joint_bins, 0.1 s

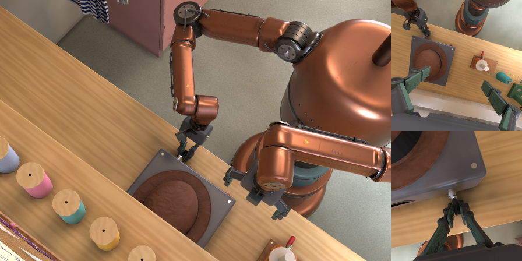R joints 12 72 -12 122 -118 82 38, 454 -359 26, 34 0 -94, 0 -100 0, 17. L joints 131 25 -88 61 130 -98 64, 577 -82 431, 0 0 -100, 0 100 0, 138. Torso joints 444. Camera 969 -114 1650, -35 -15 -92, -58 81 9

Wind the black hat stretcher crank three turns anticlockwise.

128 128 128 128 128 128 128 86 128 128 128 128 128 128 128 255 128
